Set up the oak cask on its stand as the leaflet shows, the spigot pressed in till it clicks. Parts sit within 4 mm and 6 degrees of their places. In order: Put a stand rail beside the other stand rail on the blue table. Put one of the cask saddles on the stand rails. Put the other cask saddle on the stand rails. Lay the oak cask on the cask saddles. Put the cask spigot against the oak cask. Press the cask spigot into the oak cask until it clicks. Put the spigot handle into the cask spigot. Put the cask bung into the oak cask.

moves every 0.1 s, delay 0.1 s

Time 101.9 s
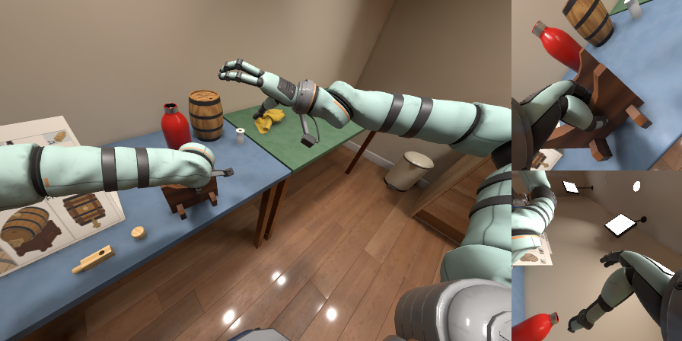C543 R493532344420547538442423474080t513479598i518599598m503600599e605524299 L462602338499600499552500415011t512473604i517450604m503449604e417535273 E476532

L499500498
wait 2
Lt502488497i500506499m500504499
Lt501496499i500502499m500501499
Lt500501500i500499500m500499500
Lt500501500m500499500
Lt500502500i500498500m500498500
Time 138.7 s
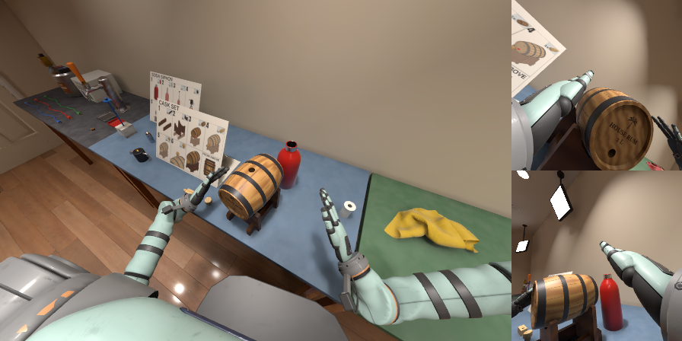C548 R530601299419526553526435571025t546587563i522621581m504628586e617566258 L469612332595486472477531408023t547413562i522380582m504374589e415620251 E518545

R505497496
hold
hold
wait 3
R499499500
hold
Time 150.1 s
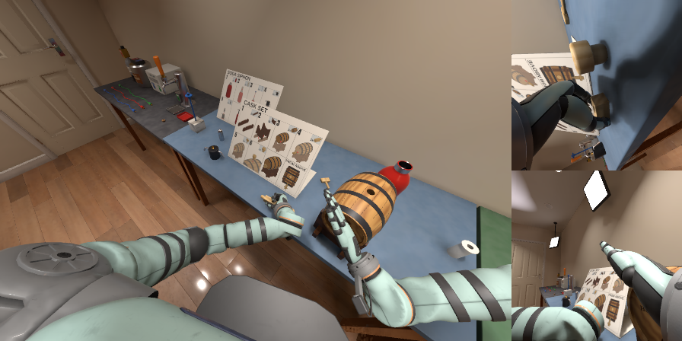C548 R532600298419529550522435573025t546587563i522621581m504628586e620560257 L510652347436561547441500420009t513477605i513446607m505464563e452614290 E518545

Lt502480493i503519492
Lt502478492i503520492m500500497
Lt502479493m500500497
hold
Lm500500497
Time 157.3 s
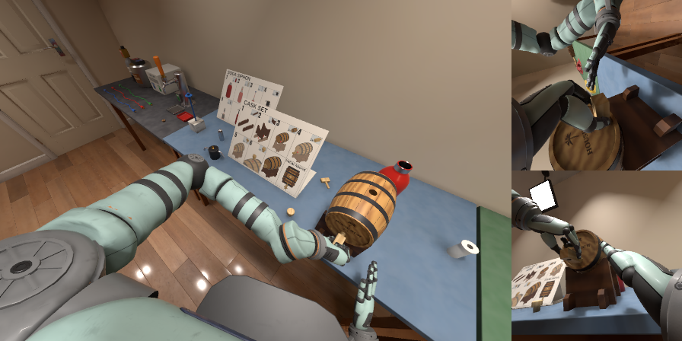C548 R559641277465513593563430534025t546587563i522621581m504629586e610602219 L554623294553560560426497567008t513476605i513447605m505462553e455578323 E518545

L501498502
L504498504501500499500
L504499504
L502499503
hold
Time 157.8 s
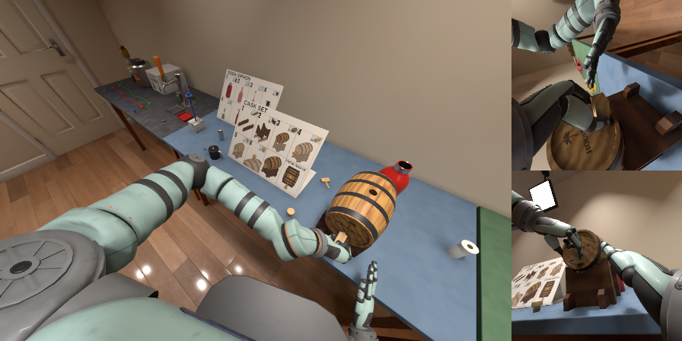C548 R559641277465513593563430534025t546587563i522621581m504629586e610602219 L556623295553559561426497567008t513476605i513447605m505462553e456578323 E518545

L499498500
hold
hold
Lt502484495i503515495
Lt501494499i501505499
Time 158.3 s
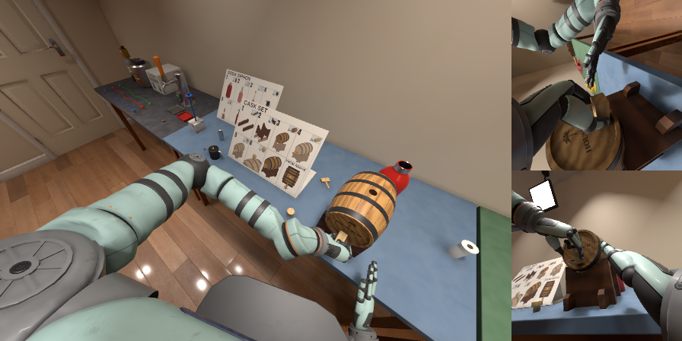C548 R559641277465513593563430534025t546587563i522621581m504629586e610602219 L556623296553559561426497567008t513476605i513447605m505462553e456577324 E518545

Lt500501500i500499500
Lt500501500i499499500
Lt500502500i500498500
Lt500502500i500498500
Lt500505500i500494500m500500501
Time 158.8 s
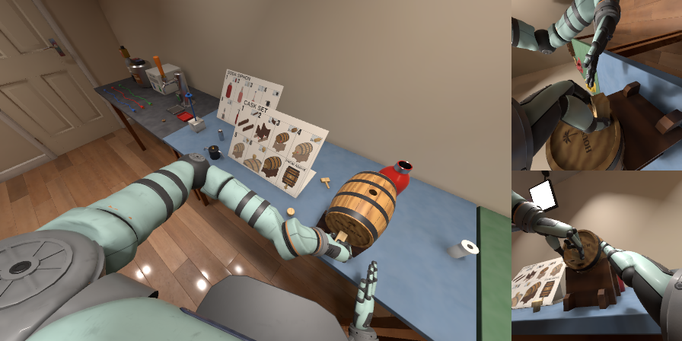C548 R559641277465513593563430534025t546587563i522621581m504629586e610602219 L556623296553559561426497567012t513478605i513445606m505462553e456577324 E518545

Lt500510500i500490500m500501505
Lt500508500m500500505
Lm500500505
Lm500500505
hold
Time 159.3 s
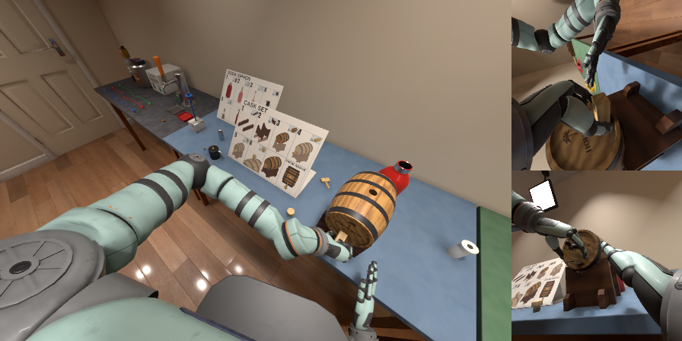C548 R559641277465513593563430534025t546587563i522621581m504629586e610602219 L556623296553559561426497567025t513487605i513435606m505463558e456577324 E518545

Lm500500503
hold
Lm500500501
hold
L498498499
L495494495
L492490491
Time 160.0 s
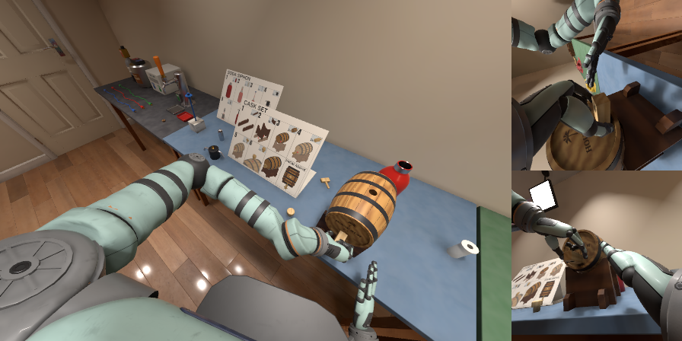C548 R559641277465513593563430534025t546587563i522621581m504629586e610602219 L556622295553559561426497567026t513487605i513434606m505463562e456577324 E518545

L488487487500504500500
L485485485500508500500
L485485486500510500500
L487486488500511500500e494476510
L489488490500510500500e495479508
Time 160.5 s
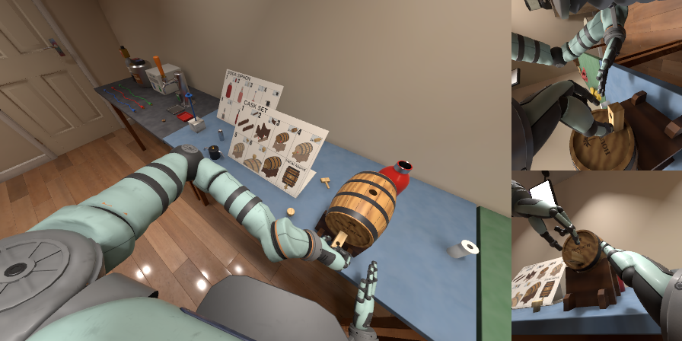C548 R559641277465513593563430534025t546587563i522621581m504629586e610602219 L549615288560559554435497576026t513487605i513434606m505463562e453572326 E518545

L492491493500507500500
L495495495
hold
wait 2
Lt504498500i500497500m500500501
Lt524487499i501482498m499501513
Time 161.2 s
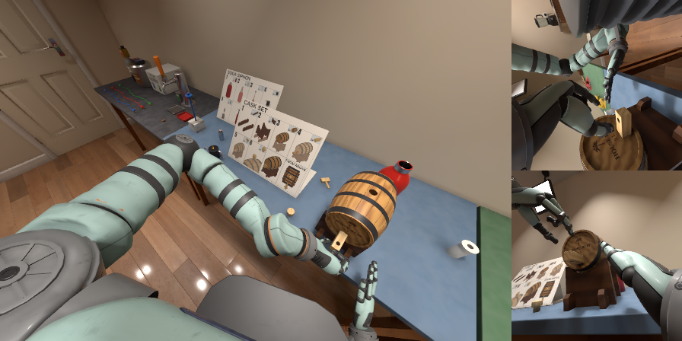C548 R559641277465513593563430534025t546587563i522621581m504629586e610602219 L547613286564559549441497581026t513487605i513434606m505463562e451566328 E518545

Lt541468488i504465491m498476538
Lt541450474i506457483m498432537
Lt519442463i508463479m499414513
Lt497452466i506479484m500432490
Li504490491m501467484
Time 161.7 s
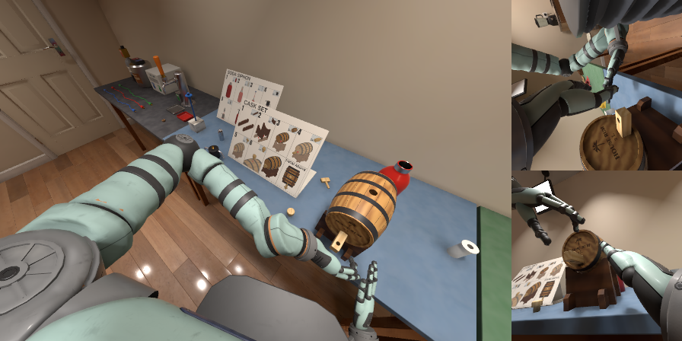C548 R559641277465513593563430534025t546587563i522621581m504629586e610602219 L547613286564559549441497581031t562443584i518390592m503408606e451566328 E518545

Lt494491493i501500500m500493495
Lt496503504i495518515m500517510
Lt493517510i492546524m499558512
Lt484528510i493568519m501581485
Lt474537502i498559508m502566463
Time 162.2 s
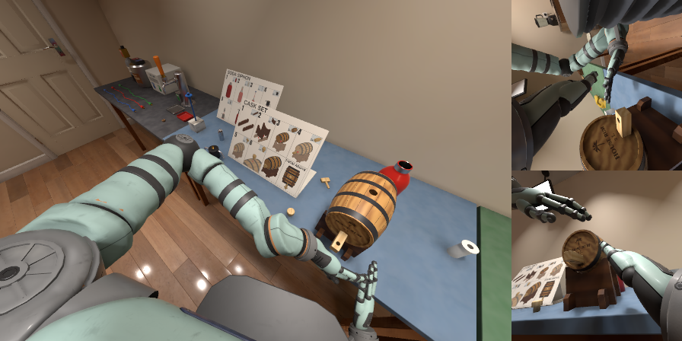C548 R559641277465513593563430534025t546587563i522621581m504629586e610602219 L547613286564559549441497581010t549420569i517398598m503397602e451566328 E518545

Lt476533496i500535499m502533464
Lt482522493
Lt492510496m500502494
Lt496504499i500502499m500501495
Ri500498501 Lt497503499i500504499m500500496
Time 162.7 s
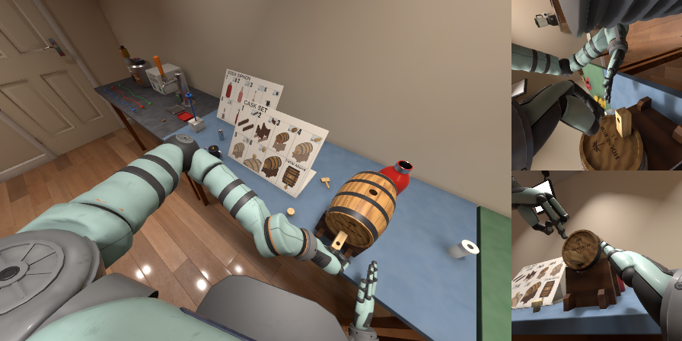C548 R559641277465513593563430534025t546587563i522621581m504629586e610602219 L547613286564559549441497581000t520460568i514456606m505463567e451566328 E518545

Rt502499501i499485511m500491507 Lt498502499
Rt504497502i498465514m500471515 Li501504499
Rt504496502i498455506m500452511 Li500502499
Rt503497502i498464497m500455502
Rt504497501m500472495 Li500499500
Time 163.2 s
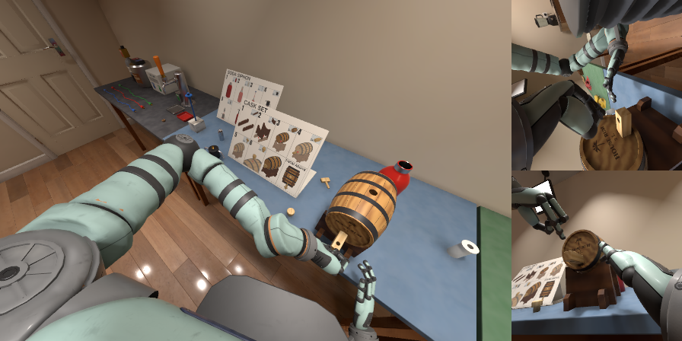C548 R559641277465513593563430534000t549585564i520589595m504601600e610602219 L547613286564559549441497581000t518463568i515461604m505463563e451566328 E518545

Rt505497501i500492496m500489496 Li500501500
Rt504497501i500496498m500494497
Rt502498502 Li500501500
R502495502498498500500m500498498 L499499500501501500500i500499500
R509488505495496498500 L499500499503502500500
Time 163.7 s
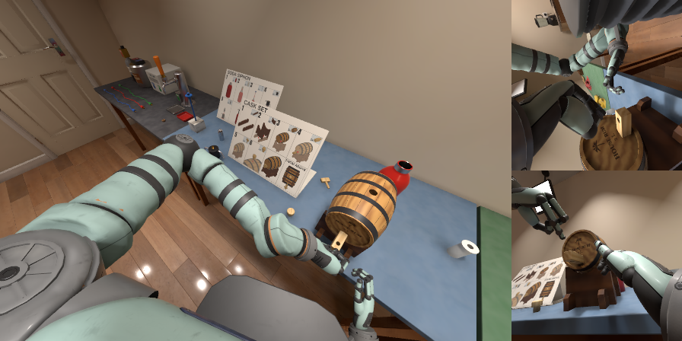C548 R559641277465513593563430534000t554581566i519568589m504571594e610602219 L547613286564559549441497581000t518463567i515461604m505463563e451566328 E518545

R519480506492493497500 L499501499505503500500
R530471505490491497500 L499501499506503500500
R537466502490491497500t501499500 L498501500507503500500i500499500
R540464498490492497500 L498501499507503500500
R540463497491494497500t500500499 L498500498507503500500i500499500
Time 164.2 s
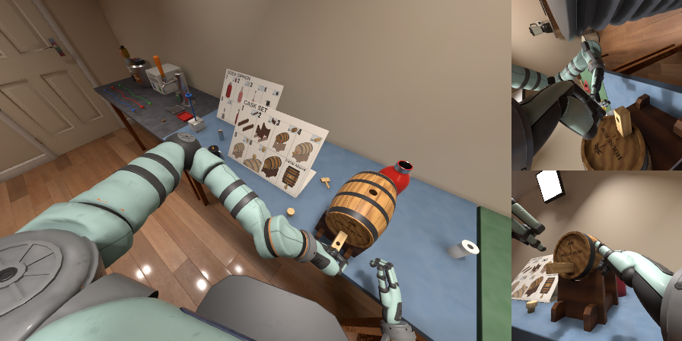C548 R572630279454529584554434552000t554581567i519568589m504571593e625579222 L547614286567554551446489583000t518463567i515462604m505463563e452565328 E518545

R540462497492494498500t499500500 L497500499507503500500i500499500
R540462497491495498500 L497501499506503500500
R540462499491495498500 L497501499506504500500i500499500
R539462502490495498500 L497501499507504499500
R538462505489495497500 L497502498508503499500i500499500
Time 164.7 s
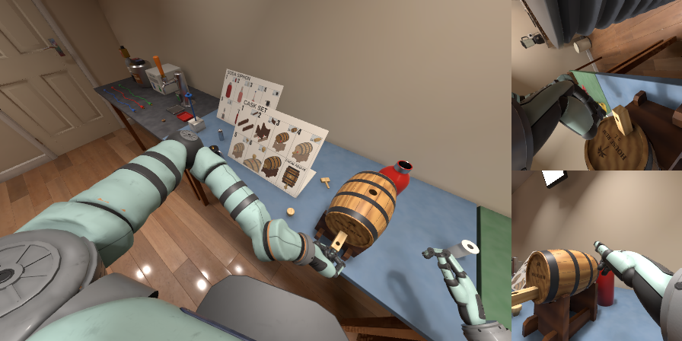C548 R594610277447546571545444569000t554580567i519568589m504571593e630540209 L546614285570548553451479585000t518463567i515463604m505463563e454563329 E518545

R535462512488496497500 L497503498509504500500
R531463521485497497500 L497504498511505500500
R521469532484498496500 L497506498512505500500i499500500
R507478543484499495500 L496507498512505500500
R494487550485500494500 L496507499512505500500i500499501
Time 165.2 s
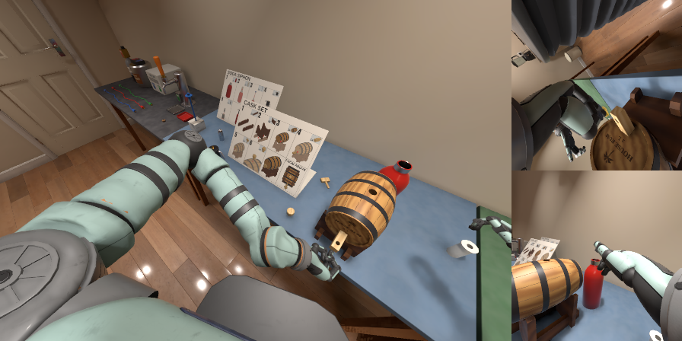C548 R612592287445565553536462585000t554580567i519568589m504571593e623524192 L545617285575537555458463583000t518463568i515463603m505463563e456564329 E518545

R485495552487502494500 L497507499511504500500i500498501
R480500544489502494500 L498505499509503500500i500498501e507499499
R481502531492501495500e510518527 L498503499506503500500i499498501e506498499
R485503522495501497500e508520519 L498501498505502499500
R486504519496501498500e506518521 L498501498504502499500
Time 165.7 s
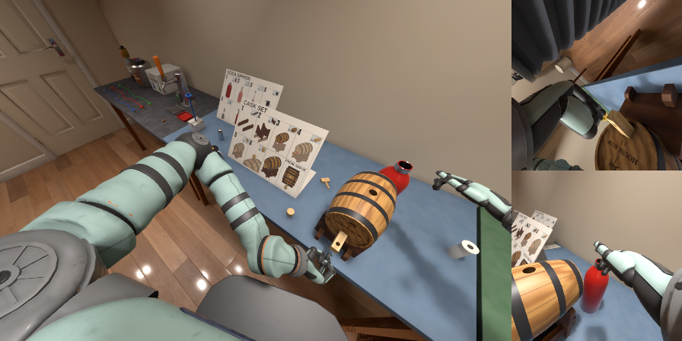C548 R606590310453580537535479591000t554580567i519568589m504571593e628529207 L544621284579527555464449578000t518463567i515460604m505463563e459564327 E518545

R485504522496502496500e505516525 L498502499505502500500
R481507530493503494500 L499503500507503500500
R479508535491503492500 L500502501509504500500
R484506526492503492500 L499502501508503500500
R491503514494503494500 L499500501506502499500
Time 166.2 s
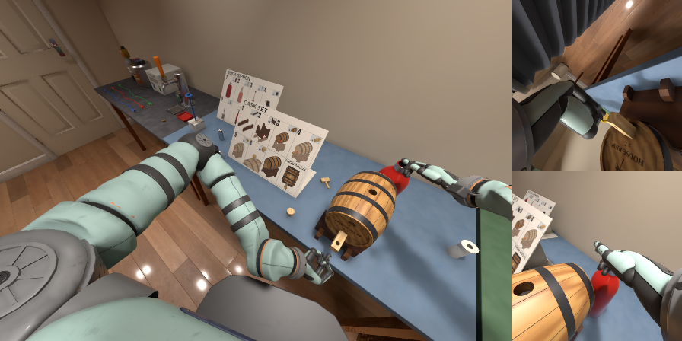C548 R598594325462588528537487592000t554580567i519568589m504571593e631539225 L545622285582520553468439573000t518463567i515461604m505463563e461564327 E518545

R495501504
hold
R499498498
hold
R499501500 L499499500
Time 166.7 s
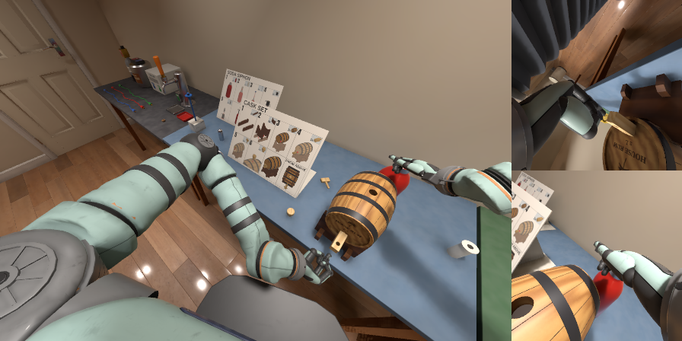C548 R596596329467591524539490591000t554580567i519568589m504571593e630541230 L545622285583516553468436570000t518463567i515461604m505463563e462564327 E518545

R498511500 L499499500
R497521499500500499500 L500499500
R498526498
R497525497 L501499500
R494515495 L504499504
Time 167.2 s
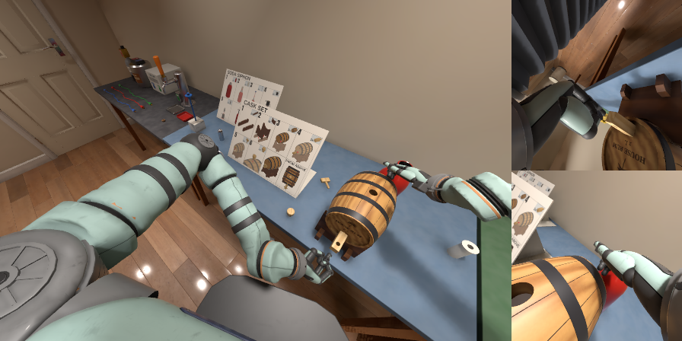C548 R596604329468592524539490591000t554580567i519568589m504571593e630545231 L545622285583517553468436570000t518463567i515461604m505463563e462564327 E518545

R492505492 L506498507
R493500493 L504498505
R494499495 L502498503
R496498496 L502498502
R496498496 L501499502
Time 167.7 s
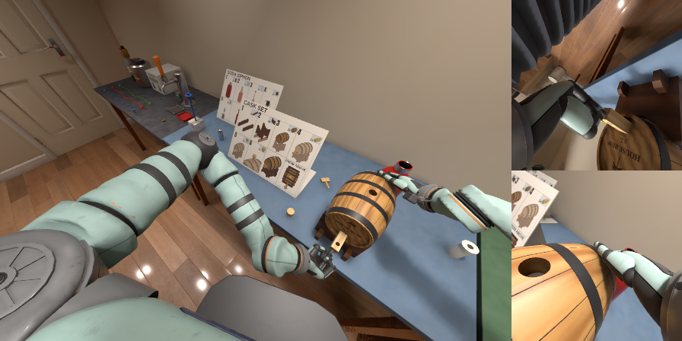C548 R593609326468592524539489591000t554580567i519568589m504571593e630548231 L548622287583516553468436570000t518463567i515461604m505463563e463563327 E518545

R495499496i500498499 L501499502
R494499495t501500500i500496499 L502498503501500500500
R494500495i501494499 L503498504i500499500
R494500495i501492498 L503499505i500498501
R493500495t500499501i501490498 L504498505
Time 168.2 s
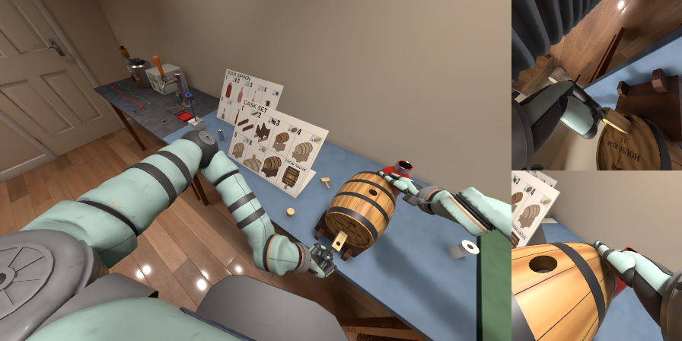C548 R593609325468591525540489591000t554581566i519574589m504571593e630548230 L548622288584517552469436570000t518463567i515460604m505463563e463562327 E518545

R492501495t500499501i501488498 L505498506
R492502494i501486498 L505498507
R492503494i501484497m500498500 L506498508
Rt500498502i501482497m500497500
R493504495i501480496 Li499499500
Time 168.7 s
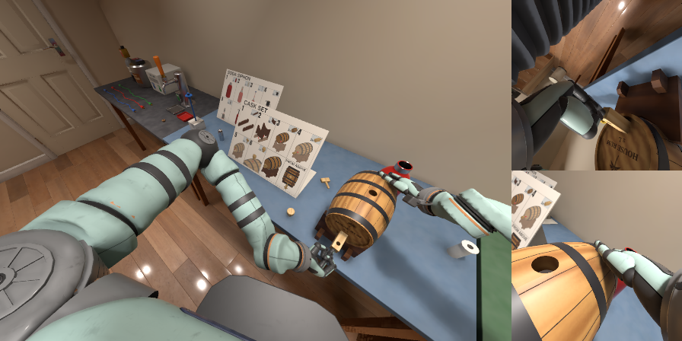C548 R592608324468591525540489591000t554581566i519577588m504573593e631548229 L549623288584518552470436571000t518463567i515459605m505463563e463562327 E518545

Ri501479496m500496500
Rt499498503i501477495m501495500
Rt499499503i501476494 Li499498501
Rt499499503i500475494 L506497507
R494504496i500475493 L505497506i499497501
R495504498t497500503i499474492 L505497505i500499500
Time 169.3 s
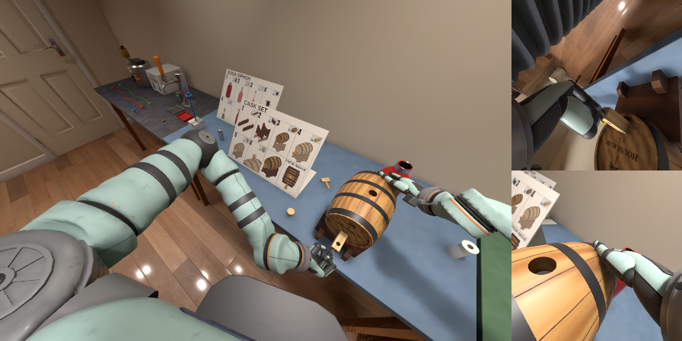C548 R592608324468591526541489591000t556580567i520575589m505571594e631548229 L548623288584518552470436571000t518463567i514459605m505463563e463562327 E518545

R496504498t497500502i499474491 L504498503
R497503498i499475490m499499500 L503498502i500501500
R497503499m499502500 L502498502i499498500
R498502499t498500501 L502498501i499498501
R498502499t497501501i498484493 L501497501i499499500
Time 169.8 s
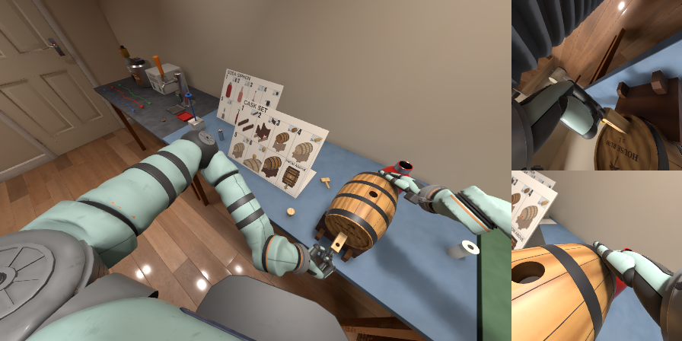C548 R594608326468591525540489591000t555579568i521563587m504568593e631548230 L547623287584518552469436570000t518463567i514459605m505463563e463563327 E518545

R499501500i497488494m500501500 L501497500i499497501e502498500
R500500501t497501500i498491496 L500498498i500499500e502499500
R500499501 L498498497e500501500
R499498500i500496498 Le499501500
Rt500501500i499499500 Li499497501
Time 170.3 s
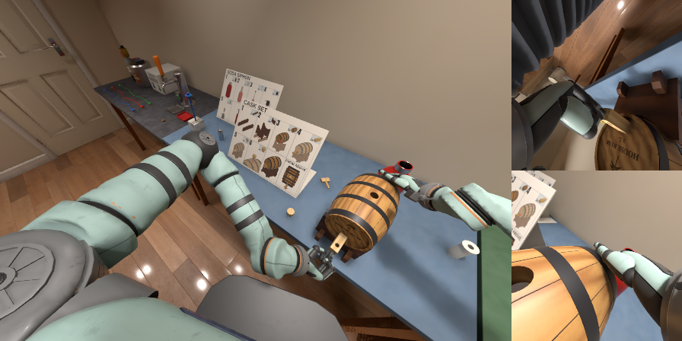C548 R595609327468591524539490591000t552580568i519554584m504570593e630548231 L547622286583517553469436570000t518463567i514459605m505463563e463563326 E518545

Rt502500499i500502501 L498499499i500502500
Ri500504502
Ri500505502
Ri500506503 Li500501500
Rt501500500i500509502
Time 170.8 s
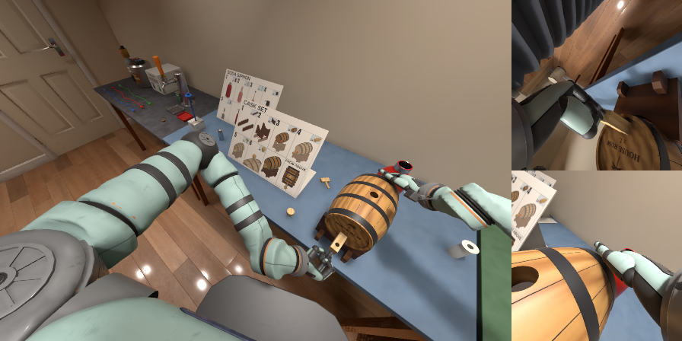C548 R595609327468592524539490591000t553581567i519557586m504570593e630548231 L547622286583516553469436570000t518463567i514460605m505463563e463563327 E518545

Ri500508502
hold
Ri500503500
hold
hold
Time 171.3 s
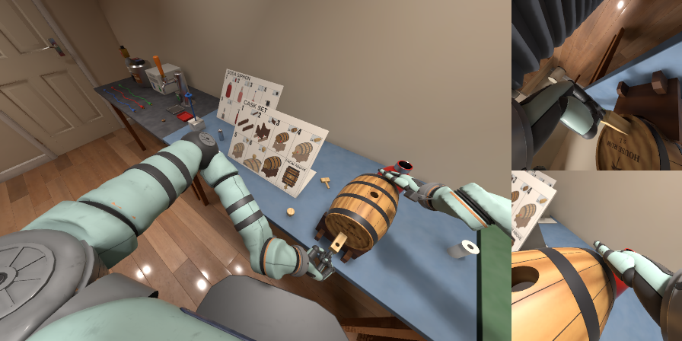C548 R595609327468592524539489591000t554580567i519567588m504570593e630548231 L547622286583516553469436570000t518463567i515460604m505463563e463563327 E518545

R500498498500501500500 L496498497500501500500
R503499496500503501500 L492496494499503501500
R503493496500503501500 L490493496499503501500
R501483497 L490491500
R500474499 L489488504
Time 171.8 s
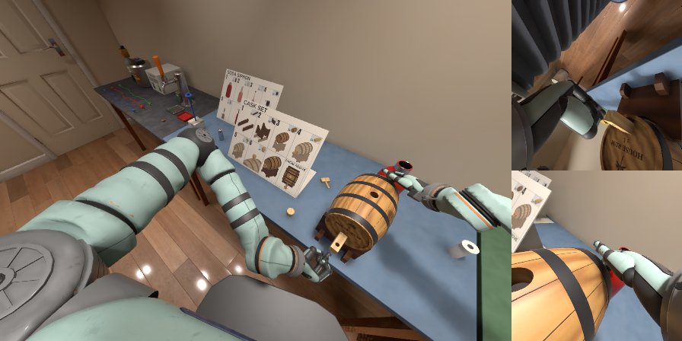C548 R596607326468591525542490590000t554580567i519567588m504570593e630548230 L544621285585518550472436571000t518463567i515460604m505463563e461561328 E518545

R500468500 L487485507
R501471499499503502500 L490488506
R504481497497508505500 L495494502
R507488496496511508500
R509490496496513508500
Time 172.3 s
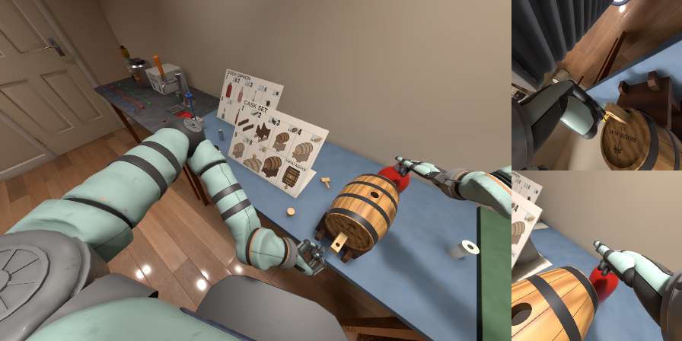C548 R598594325465590525550495587000t554580567i519567588m504570593e631540227 L540616288585518550472436571000t518463567i515460604m505463563e457556330 E518545

R509489496497513508500
R509489496497513509500
R509489496496513509500
R508489496496513508500
R508489495496513508500
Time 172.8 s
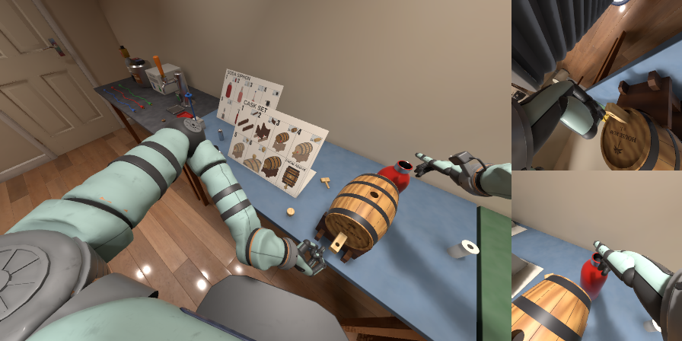C548 R603589324457585529569511572000t554580567i519567588m504570593e631537225 L540616288585518550472436571000t518463567i515460604m505463563e456556330 E518545

R508490495496513508500
R506492496497510506500
R505493497498508505500
R503494498499505503500
R500496499499502501500
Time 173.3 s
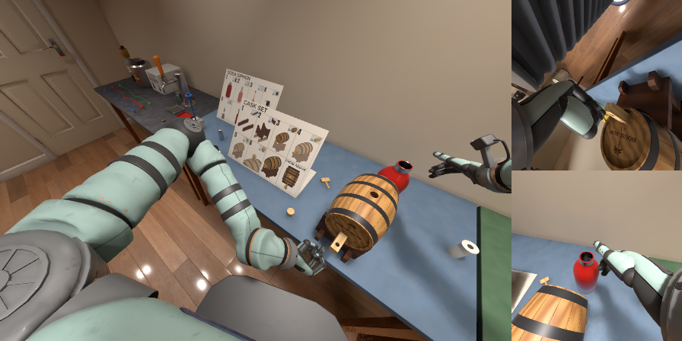C548 R607585322452581534580524556000t554580567i519567588m504570593e630535223 L540616288585518550472436571000t518463567i515460604m505463563e456556330 E518545

hold
hold
hold
B502502499
B506508496
L498499501 B511516492
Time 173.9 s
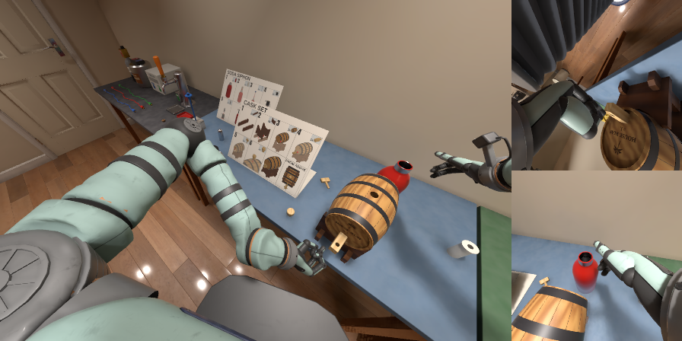C548 R607585322452581534580524555000t554580567i519567588m504570593e630535223 L540616288585518550472436571000t518463567i515460604m505463563e456556330 E518545

B517524488
B523532484
R496499503 B527538480
B531543478
B535547476
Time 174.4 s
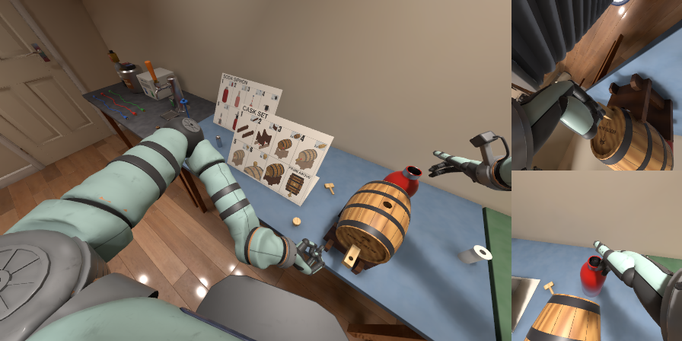C548 R607585323452581533580524555000t554580567i519567588m504570593e630535225 L539616288585518550472436571000t518463567i515460604m505463563e455556331 E518545

B538551474
B539553472
B540554472
B540554472
B539553473
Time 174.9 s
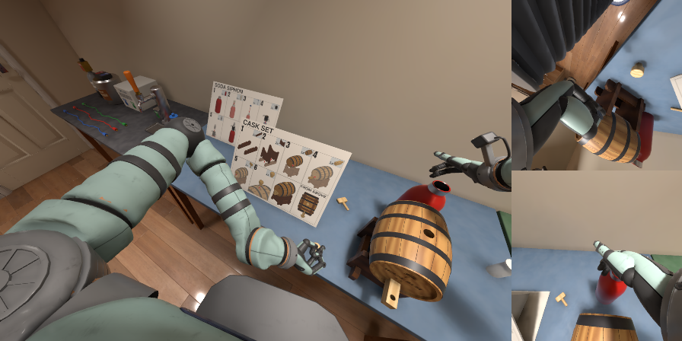C548 R607585322452581533580524555000t554580567i519567588m504570593e630535224 L540616288585518550472436571000t518463567i515460604m505463563e456556330 E518545

B537550474
B534546476
B530542479
B526536482
B522529485
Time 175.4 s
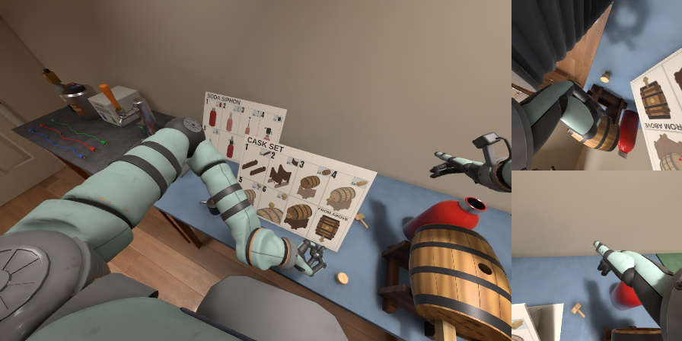C548 R608585322452581533580524555000t554580567i519567588m504570593e631535222 L540616287585518550472436571000t518463567i515460604m505463563e457556329 E518545

B516522488
B510515492
hold
hold
hold
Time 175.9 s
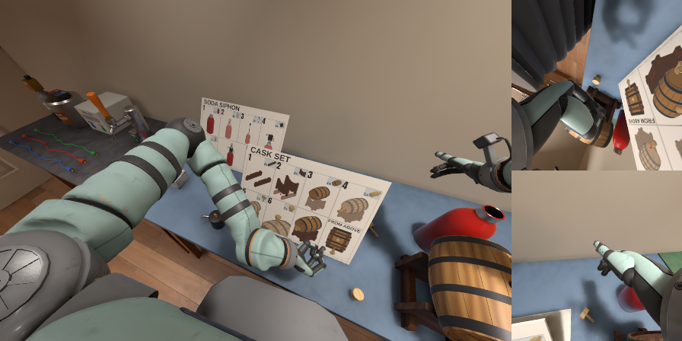C548 R608585321452582533580524555000t554580567i519567588m504570593e631534221 L540616287585518550471436572000t518463567i515460604m505463563e457556328 E518545

hold
hold
hold
hold
hold
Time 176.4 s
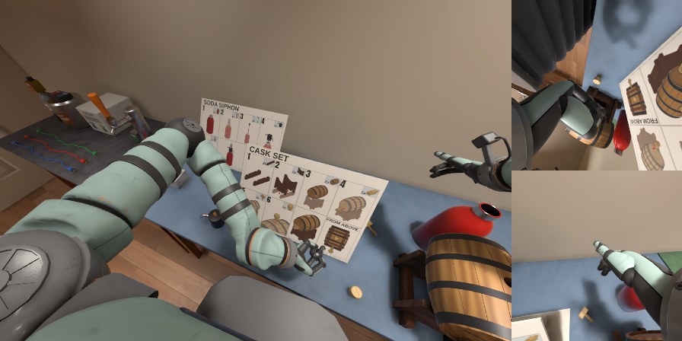C548 R607585322452581533580524555000t554580567i519567588m504570593e630535223 L540616288585518550472436571000t518463567i515460604m505463563e456556330 E518545

hold
hold
hold
E488501
E464504
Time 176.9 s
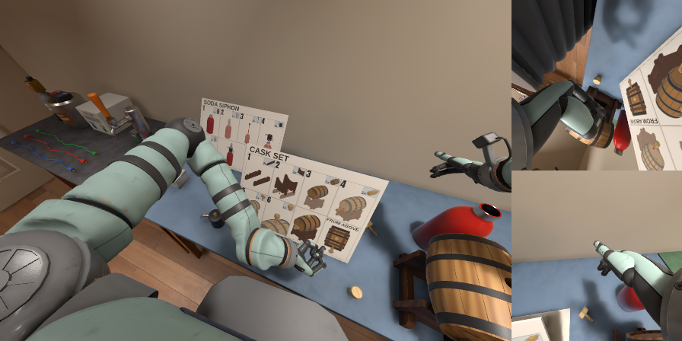C548 R607585322452581533580524555000t554580567i519567588m504570593e630535223 L540616288585518550472436571000t518463567i515460604m505463563e456556330 E518545

E432507
E400510
E375512
E359514
E355515
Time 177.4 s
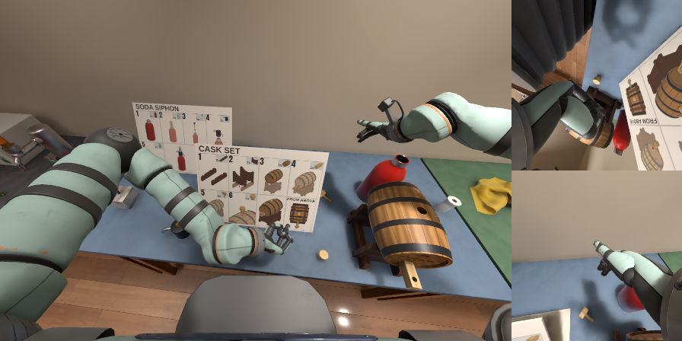C550 R566584357443581513554524581000t554580567i519567588m504570593e624534274 L516615300560518578447436556000t518463567i515460604m505463563e422555307 E496547

E364514
E384512
E413509
E448505
hold
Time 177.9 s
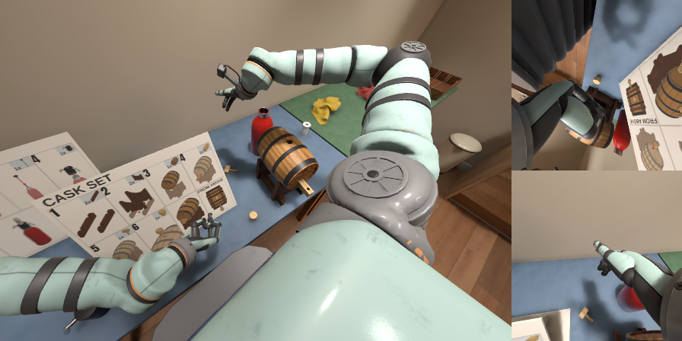C553 R470583372448581474489524596000t554580567i519567588m504570593e568533346 L468615296496518598424436509000t518463567i515460604m505463563e392554243 E456551

hold
hold
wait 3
Ri500500501
Rt506492505i500502506m500497499
Rt510470519i498509513m500484494
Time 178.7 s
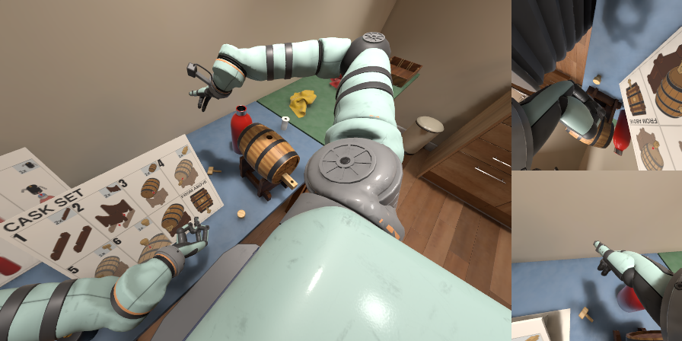C554 R458583370450581469481524595000t554580567i519568588m504570593e558533352 L463615294488518598423436502000t518463567i515460604m505463563e391554233 E451552

Rt497443533i496517515m500473484
Rt466425533i494518510m501471475
Rt454435520m501481476
Rt462458506i498504500m500492486
Rt481479498i499501500m501498494
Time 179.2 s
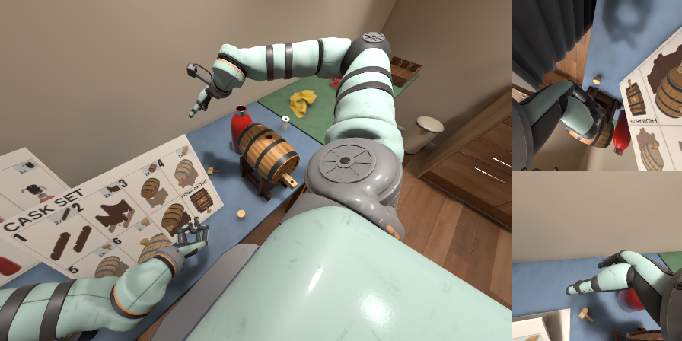C554 R458583370450581469481524595048t529503606i513589604m505538567e558533352 L463615294488518598423436502000t518463567i515460604m505463563e391554233 E451552

Rt492491498m500499497
Rt493496499
R500499498500501500500t495502501i500497501
R500500498498504499500t497509501i500492502
R500502498495508498500t499511501i500489501
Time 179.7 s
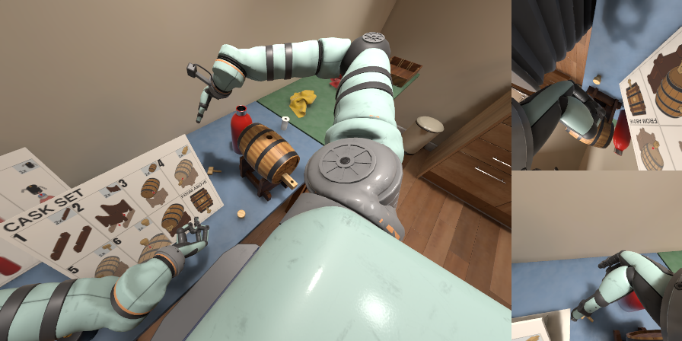C554 R458584370450581469482525595059t513491604i513588604m505537563e558533352 L463615294488518598423436502000t518463567i515460604m505463563e391554233 E451552

R500503498493511497500t500511501i500493501
R501504499492512497500i500496500
R501504499492514498500t500499499i500497500
R501505499491515498500t500496498
R501505499491516497500t500500499
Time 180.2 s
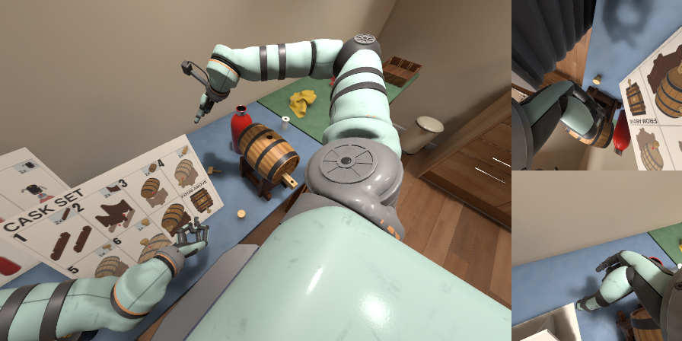C554 R458586370447579470505539592042t513502605i513577606m505536563e554534353 L463615294488518598423436502000t518463567i515460604m505463563e391554233 E451552

R501504500491516498500t500503500i500496500
R501503500491516498500t500518500i500482499m500500498
R502504500492516498500t500502500i500498500m500500499
R502504500492516499500t500498500i500505500
R502504500492517499500m500500501
